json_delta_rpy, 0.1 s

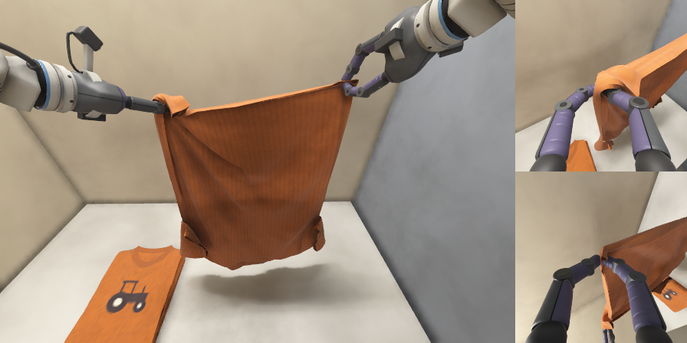R 511 -207 1530, 81 20 -55, -56 0 -83, 0, tips 0 -7 147, 0 8 148. L 511 175 1483, 79 -45 -42, -50 -87 0, 0, tips 0 7 147, 0 -10 148. Base. Head -3 35. Camera 103 -4 1609, 81 -4 -58, -5 -100 0

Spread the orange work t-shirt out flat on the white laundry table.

{"left": {"position": {"x": -0.3, "y": 0.4, "z": -0.3}}}
